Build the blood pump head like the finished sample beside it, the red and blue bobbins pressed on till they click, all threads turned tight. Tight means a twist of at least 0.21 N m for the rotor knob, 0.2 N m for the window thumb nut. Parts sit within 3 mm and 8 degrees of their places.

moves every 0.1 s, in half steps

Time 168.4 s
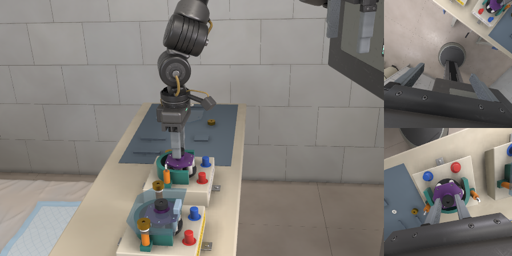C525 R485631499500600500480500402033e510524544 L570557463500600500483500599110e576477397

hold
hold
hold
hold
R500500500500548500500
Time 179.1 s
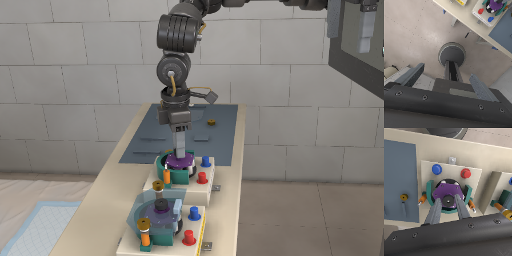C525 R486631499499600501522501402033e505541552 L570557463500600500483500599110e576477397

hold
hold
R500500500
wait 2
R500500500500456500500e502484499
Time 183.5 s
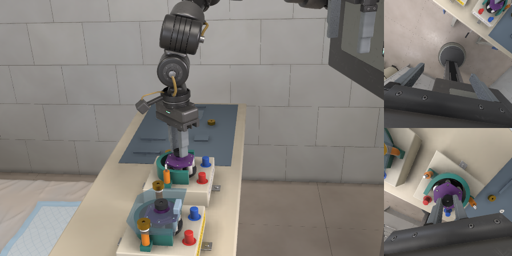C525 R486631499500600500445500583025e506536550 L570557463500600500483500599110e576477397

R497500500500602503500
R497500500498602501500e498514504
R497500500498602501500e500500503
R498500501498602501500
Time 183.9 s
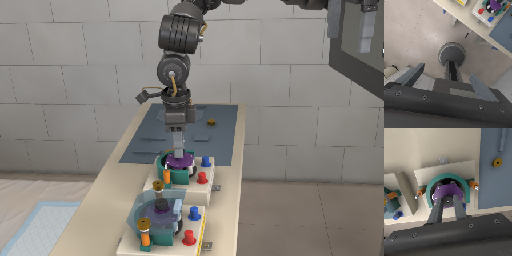C525 R486631499500600500515500599025e506539551 L570557463500600500483500599110e577477397

R498500501498602501500e500498500
R498500501500602500500
R498498501500600500500e500498500
R498498501500602503500e500500500
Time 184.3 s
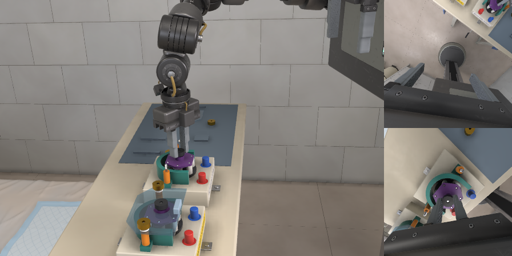C525 R486631498500600500571500570025e506539551 L570557463500600500483500599110e576477397

R498498501500602503500e500496503
R498498501500594500500
R498498501500562500500
R498498501500526500500
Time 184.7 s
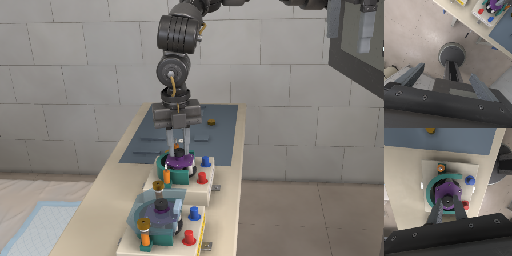C525 R486631498500600500599500516025e505540552 L570557463500600500483500599110e576477397

hold
hold
R498498501500504500510
hold
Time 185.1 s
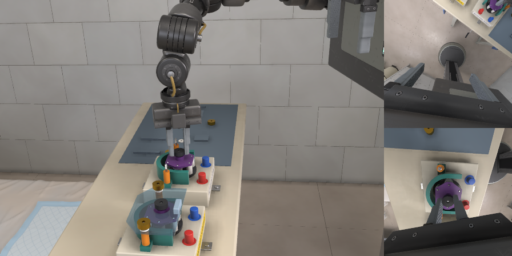C525 R485631499500600500599500514033e505540552 L570557463500600500483500599110e576477397

hold
hold
R501494504500498500500e501484502
R502482509500494500500e502468509
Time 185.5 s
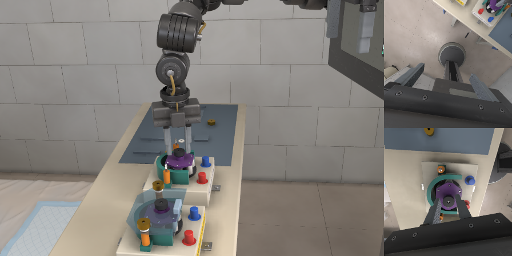C525 R485630499500600500599500515035e505539552 L570557463500600500483500599110e576477397

R500476523500486500511e502460519
R501486540500474500500
R501496553500466500500
R499500557500462500500
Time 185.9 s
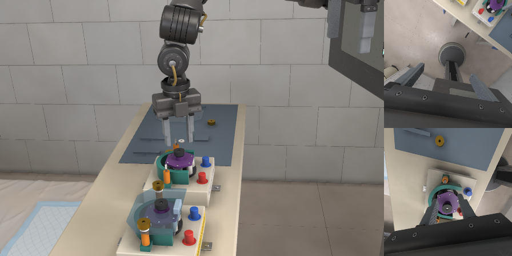C525 R485627508500600500594500533046e505533559 L570557463500600500483500599110e576477397

R497502558500462500500
R499502557500462500500
R500502558500462500500
R501504556500464500500
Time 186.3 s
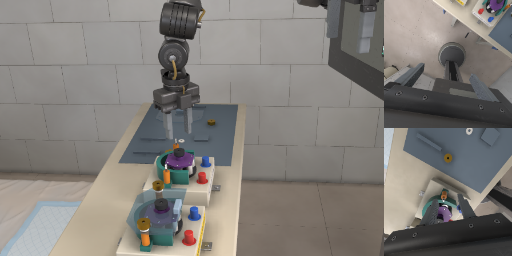C525 R485628520499600500581501558046e505531570 L570557463500600500483500599110e576477397

R501504556500464500500
R499506557502462499500
R499506557500462500500e506486543
R499508557500464500500
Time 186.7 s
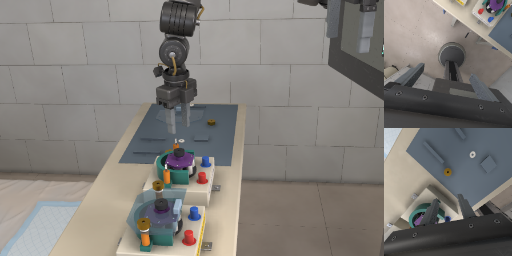C525 R485629532499600500562501578046e506529580 L570557463500600500483500599110e576477397

R500508558500464500500
R501508556500462500500
R499508557500462500500
R498508555500464500500e509510547
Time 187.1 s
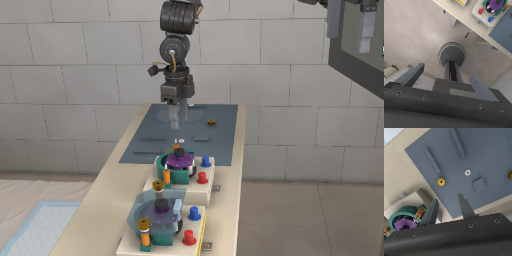C525 R485631544500600500539500592046e508528589 L570557463500600500483500599110e576477397

R499510557502462499500e510514551
R501510556500462500500e511514550
R499508557500462500500e514516553
R499508557501464502500e515516552
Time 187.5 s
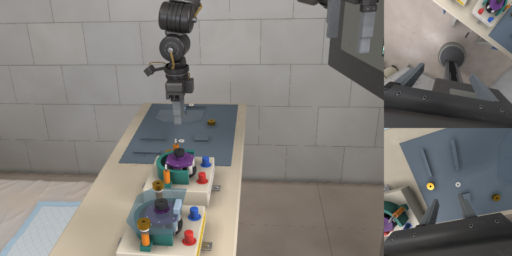C525 R484633556500600500512500599046e510531600 L570557463500600500483500599110e576477397

R501508556501464502500
R501510556500462500500
R501508556500462500500e519512546
R499508557502462499500e519518546
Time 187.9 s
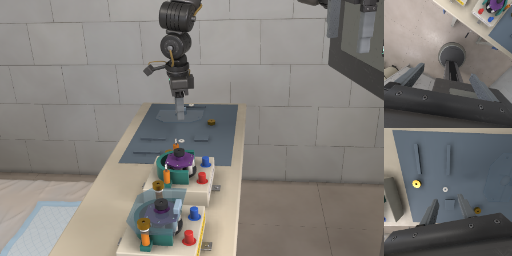C525 R484635567499600500485500599046e514533610 L570557463500600500483500599110e576477397

R499510557502462499500e519518544
R499510557500462500500e522514544
R499508554500464500500e522512541
R501508556500462500500
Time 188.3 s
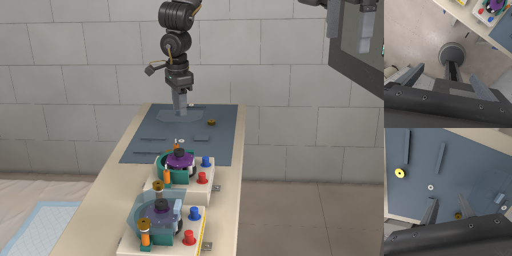C525 R484637579500600500458500591046e518537619 L570557463500600500483500599110e576477397

R499508554500462500500
R501508556500464500500e523514535
R501508556501464502500e524520537
R499510557501462502500e523512533
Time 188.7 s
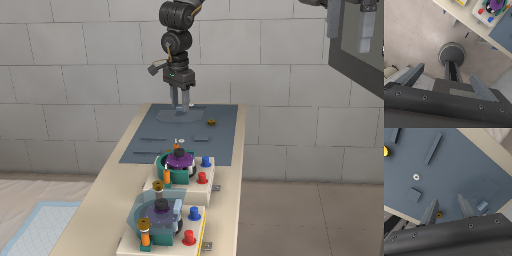C525 R484639591499600500435499576046e523539627 L570557463500600500483500598110e576477397

R499510557500462500500e521506527
R501510556500462500500e524512530
R498506555500462500500e524514530
R499508557502462499500
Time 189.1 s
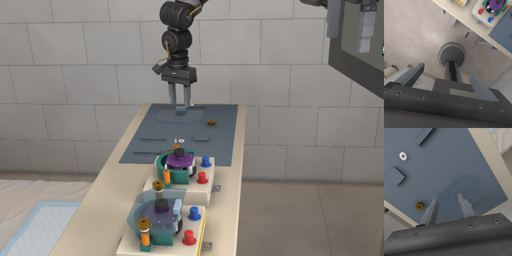C525 R484640603500600500417500555046e528542633 L570557463500600500483500598110e576477397

R499510557502464499500
R498510555500464500500e521512524
R501508556500462500500e524516527
R502508554500462500500e519512518
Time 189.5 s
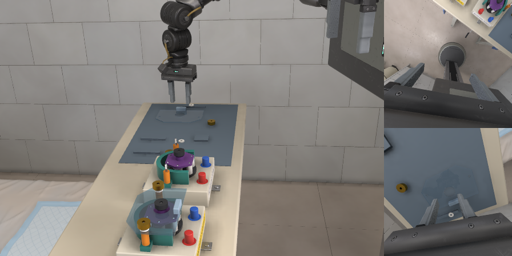C525 R484642614500600500406500534046e532544638 L570557463500600500483500599110e576477397

R500506548501466502500e515500516
R500506538501474502500
R499504524500484500500
R500504510
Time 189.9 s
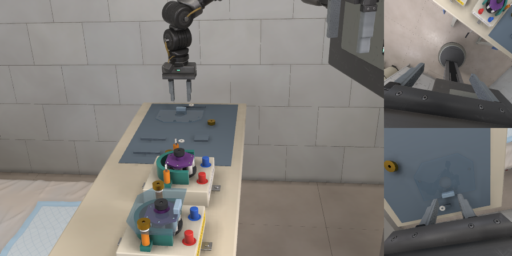C525 R484644622500600500401500515046e534544640 L570557463500600500483500599110e576476398

hold
hold
hold
hold
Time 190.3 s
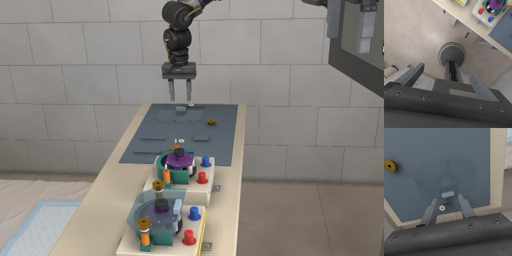C525 R484644622500600500401500515046e534544640 L570557463500600500483500599110e576476397

R500512500
R500526500
R500536500
R500538500
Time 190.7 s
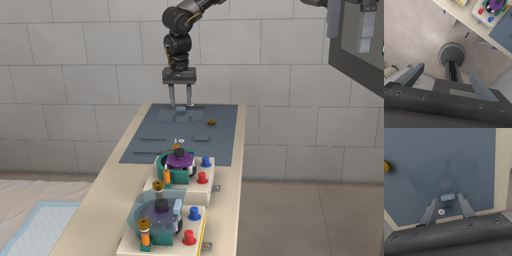C525 R483649622500600500401500515046e533547639 L570557463500600500483500599110e576476397

R500532500
R500522500
hold
R500502500
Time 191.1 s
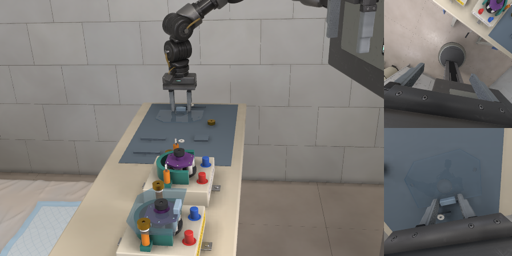C525 R483653622500600500401500515046e532549638 L570557463500600500483500599110e576476397

hold
R500500500500500500460
R500500500500500500460
R500500500500500500460
hold
R502500499500500500490
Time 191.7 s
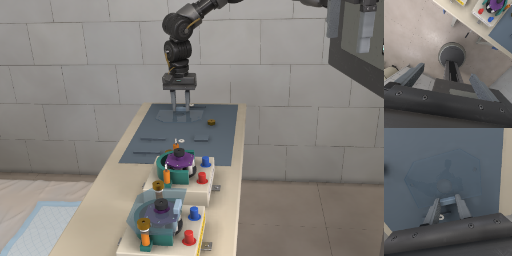C525 R483653622500600500401500515035e532549638 L570557463500600500483500599110e576476397

R502500499500500500490
R500500500500500500490
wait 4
R502484493
R502470483500504500500
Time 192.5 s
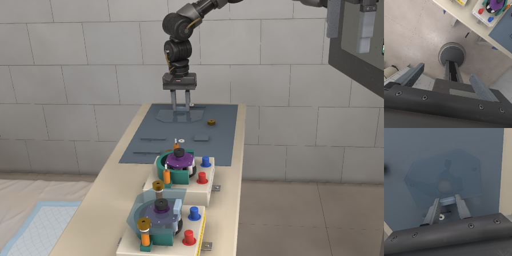C525 R484652622500600500401500515035e532549638 L570557463500600500483500599110e576476397

R503464459500514500500
R506466434500526500500
R506468414500532500500
R507468403500534500500
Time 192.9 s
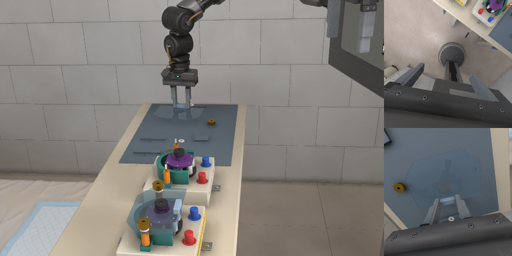C525 R485645610499600500405499531035e531546636 L570557463500600500483500599110e576476398

R507470400500536500500e468484466 Le500502500
R509470401499536498500e465482459
R509468401499538498500
R509468401500538500500
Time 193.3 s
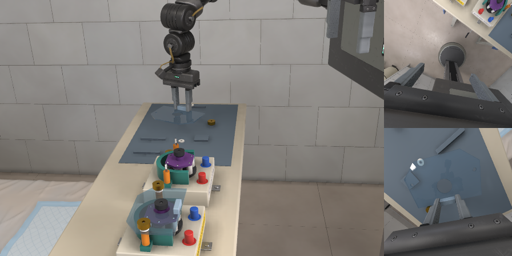C525 R486639589500600500416500555035e524543628 L570557463500600500483500599110e576477397

R509468401500536500500
R507468400500536500500
R507468400498538501500e462476433
R509470399498536501500e463466425
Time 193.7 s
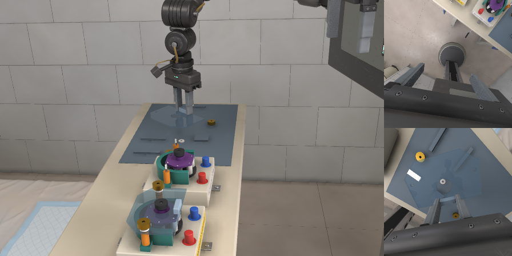C525 R488632568499600501434499575035e516540616 L570557463500600500483500599110e576477397

R509468399499536498500e466472425
R509470399499536498500e469470415
R509476401500536500500e473466414
R507480400498536501500e476478412
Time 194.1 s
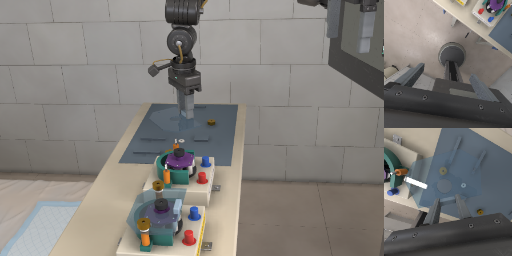C525 R490627546500600501456499590035e509533598 L570557463500600500483500599110e576477397

R507486403498536501500e480494416
R509492401498536501500e483500417
R509496401500536500500e487490403
R507498400500536500500e493486404
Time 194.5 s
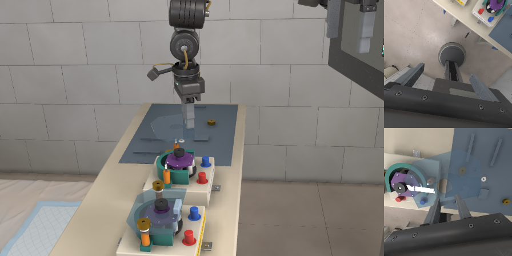C525 R492625526500600501480499598035e505531580 L570557463500600500483500599110e576477397

R508498397498534501500
R510500403498532501500
R507500413500530500500
R504500431500526500500
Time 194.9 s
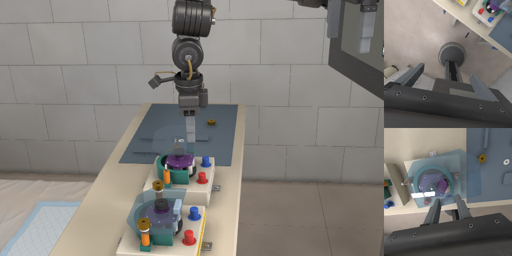C525 R493625505500600501504499600035e505532560 L570557463500600500483500599110e576477397

R504502451498518501500
R505502468498512501500
R503502485
R500500497500502500500
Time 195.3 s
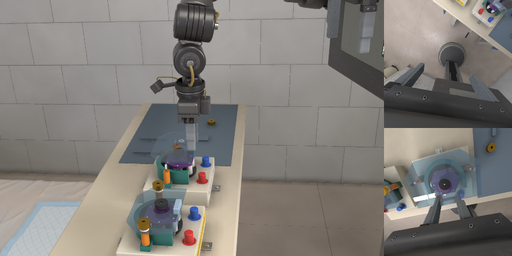C525 R494625497499600500514500599035e506534553 L570557463500600500483500599110e576477397

hold
R498498501
hold
R500502500
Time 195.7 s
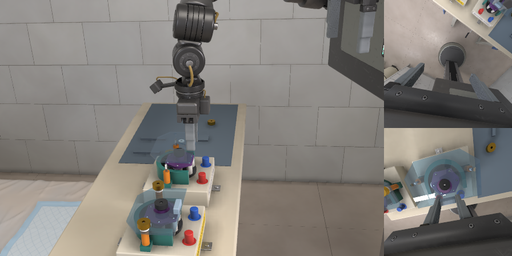C525 R494625497500600500515500599035e506534553 L570557463500600500483500599110e576477397

R500506500500502500500
R500508500
R500506500
R500506500
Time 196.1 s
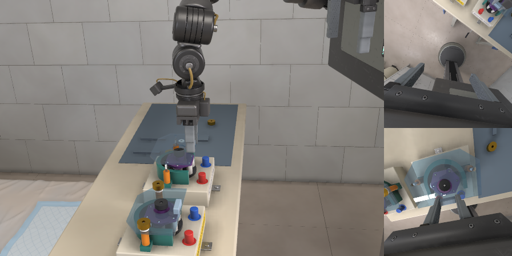C525 R494626497500600500516500599035e506535553 L570557463500600500483500599110e576477397

R500508500
R500508500
R501506502
R501504502
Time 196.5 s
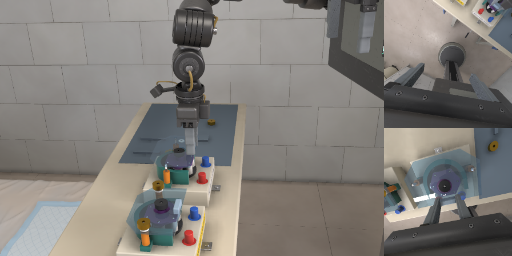C525 R494628497500600500515500599035e506536553 L570557463500600500483500599110e576477397

hold
hold
hold
R500506500
R499514498500498500500
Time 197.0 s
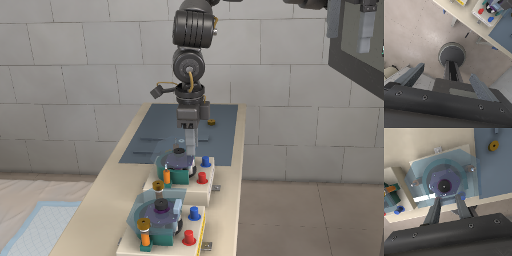C525 R494629497500600500515500599035e506537553 L570557463500600500483500599110e576477397

R497512500
hold
R501500502
R504500502
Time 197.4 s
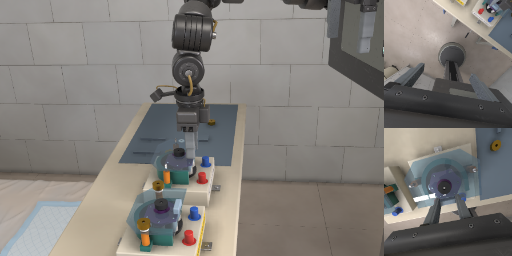C525 R494630497500600500515500599035e506538552 L570557463500600500483500599110e576477397

R503500498
R501500494
R500502497
R500502500
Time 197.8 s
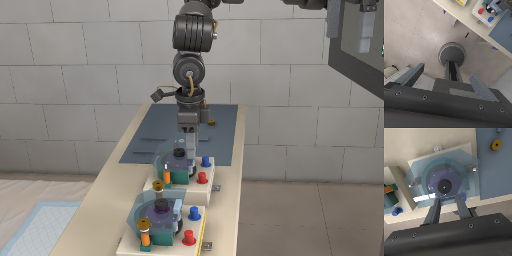C525 R494631497500600500515500599035e506538552 L570557463500600500483500599110e576477397

R498500501
hold
hold
hold
